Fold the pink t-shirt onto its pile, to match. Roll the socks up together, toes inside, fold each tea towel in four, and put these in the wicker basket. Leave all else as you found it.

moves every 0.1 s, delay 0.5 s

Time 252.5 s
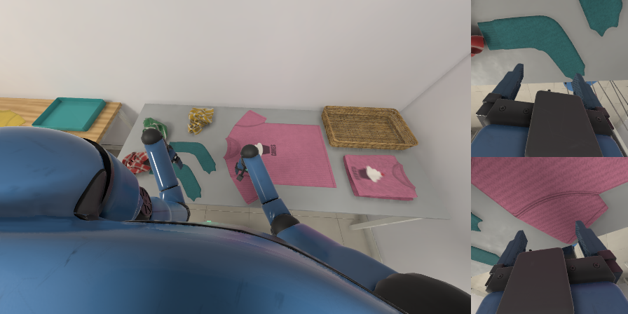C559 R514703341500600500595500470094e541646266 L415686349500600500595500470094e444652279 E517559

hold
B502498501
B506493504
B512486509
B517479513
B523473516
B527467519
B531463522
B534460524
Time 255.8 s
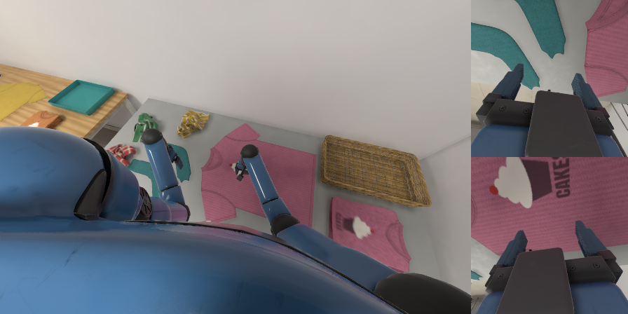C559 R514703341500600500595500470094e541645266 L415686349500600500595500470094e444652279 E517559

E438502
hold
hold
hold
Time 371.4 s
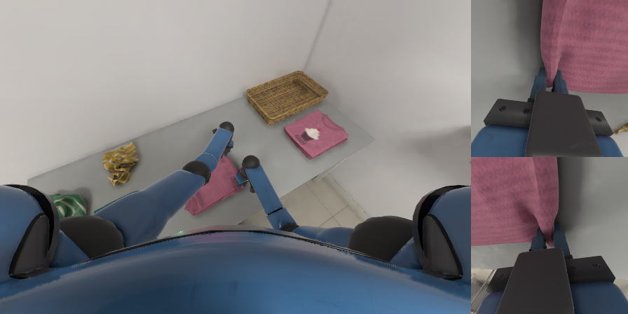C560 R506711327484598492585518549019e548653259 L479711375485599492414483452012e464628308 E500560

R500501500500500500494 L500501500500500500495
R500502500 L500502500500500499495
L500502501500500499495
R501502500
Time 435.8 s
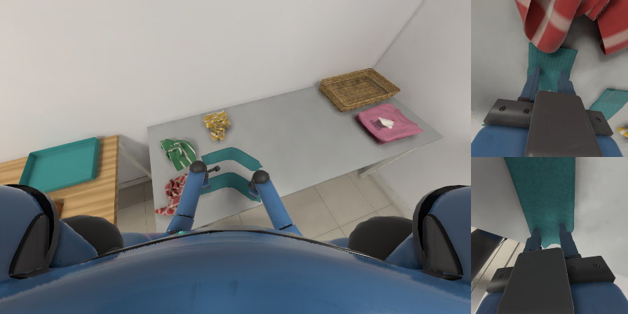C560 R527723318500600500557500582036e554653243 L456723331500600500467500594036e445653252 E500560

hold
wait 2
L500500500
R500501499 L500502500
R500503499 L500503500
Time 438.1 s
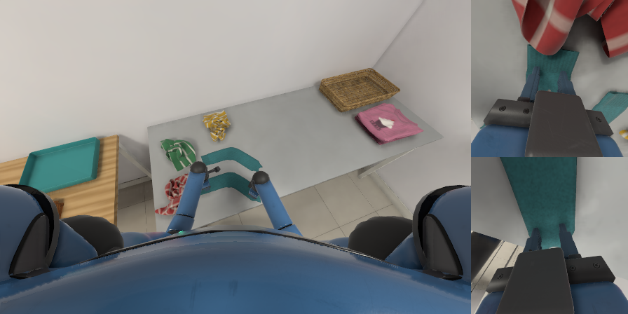C560 R527725319500600501557499582036e553653244 L456725331500600500467500594036e445653253 E500560

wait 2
R500503500500500500497
L500503500500500500497
R500502499500500500497
L500502500500500500497
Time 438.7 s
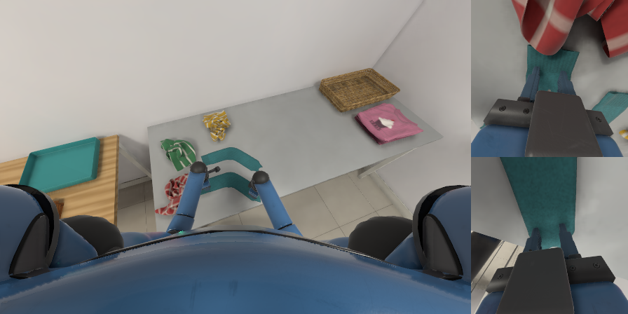C560 R527725319500600500557500582034e553653245 L456725331500600500467500594036e445653253 E500560

R500503500499500500497 L500503500
L500503500500500500497
R500502500500500500497
L500503500499500500497
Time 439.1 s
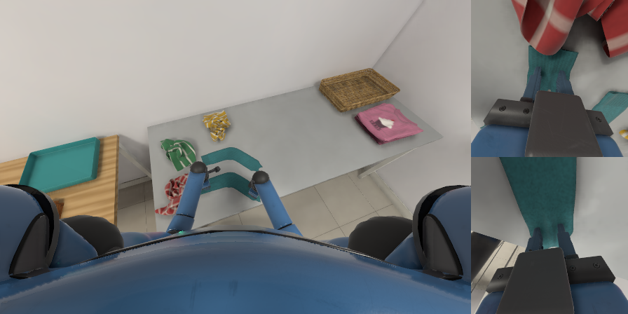C560 R527725319500600501557499582028e553653245 L456725331500600500467500594028e445653253 E500560

R500503500500500500497
L499503500500500500497
R501502499499500500497
L500503499500500500497
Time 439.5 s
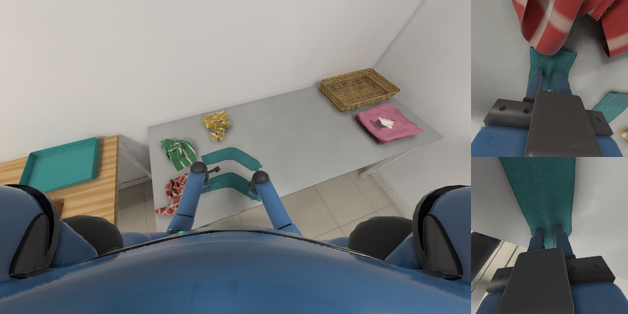C560 R527725319500600500557500582023e553653245 L456725331500600501467499594026e445653253 E500560

R500503500500500500497
L500504499500500500497
R500503500500500500497
R500503500 L500504500499500500497
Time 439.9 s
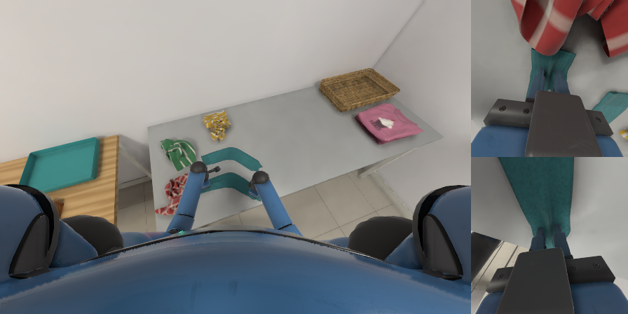C560 R527725319500600500557500582017e553653245 L456725331500600500467500594021e445653253 E500560

R500502500499500500497
L499503500500500500497
R500503500500500500497
L500504499500500500497
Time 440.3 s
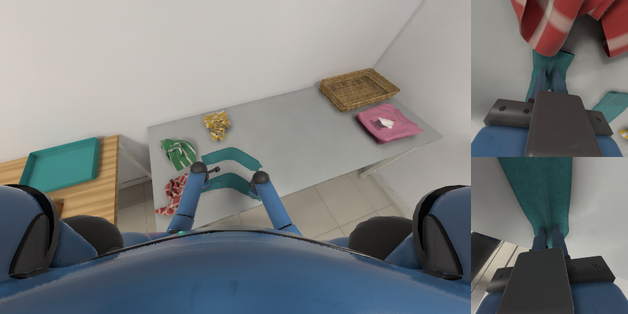C560 R527725319500600501557500582012e553653245 L456725331500600501467499594015e445653253 E500560

hold
L500503499499500501497
R500503499499500500497
L500504500500500500500
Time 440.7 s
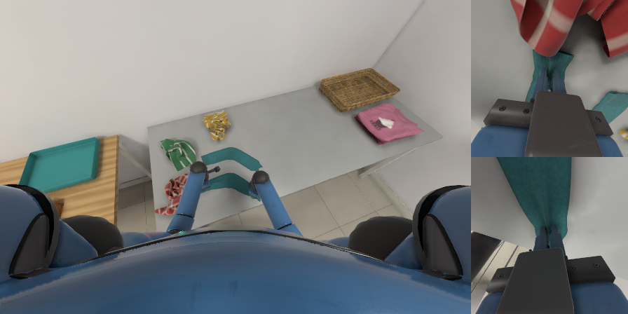C560 R527725319500600500557500582004e553653245 L456725331500600500467500594011e445653253 E500560

hold
R500503500500500500507
hold
hold
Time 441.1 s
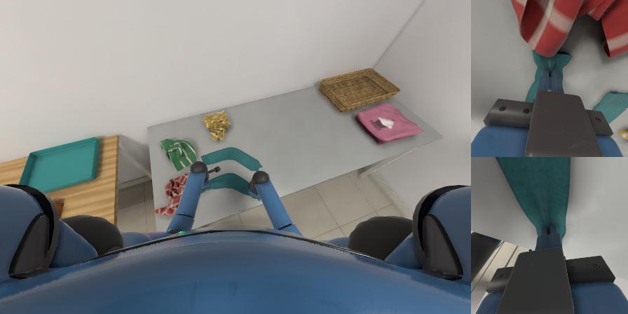C560 R527725319500600500557500582004e553653245 L456725331499600500467500594005e445653254 E500560

hold
hold
hold
R500503499500500500490 L500504500499500500490
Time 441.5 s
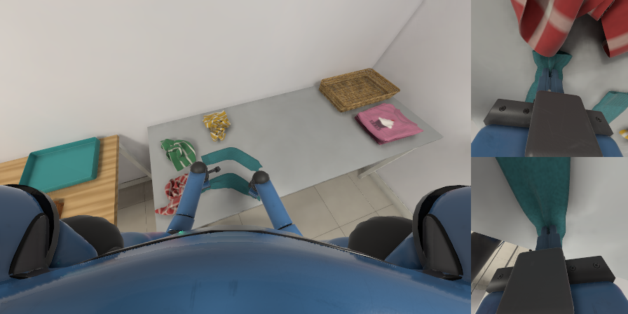C560 R527725319500600501557500582004e553653245 L456725331500600501467499594005e445653253 E500560

R500502499 L500503500
R501500500 L500501500500500500500
R501498500 L500499500
R500498500
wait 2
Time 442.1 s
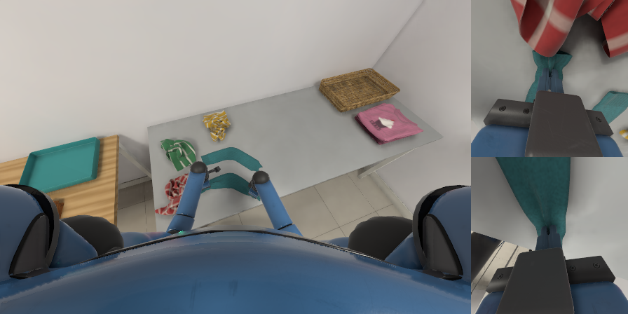C560 R527725319500600501557499582004e553653244 L456725331500600500467500594004e445653254 E500560

hold
hold
hold
hold
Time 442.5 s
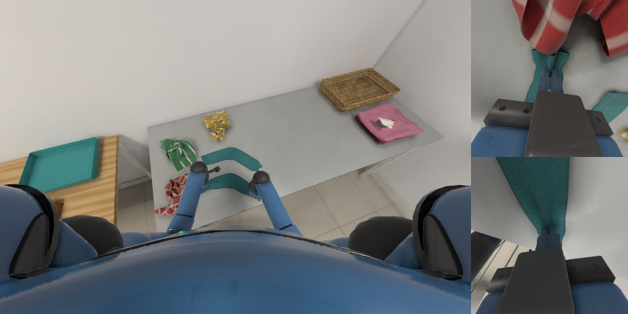C560 R527725318500600500557500582004e553653244 L456725331500600500467500594004e445653253 E500560

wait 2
R501496500 L501496500501500500500
R502490501501499499500 L502490501502500500500
R503484502503499499500 L503483502503500499500
R503478503505500499500 L503478503504500499500
R505472504506500499500 L504472504506500499500
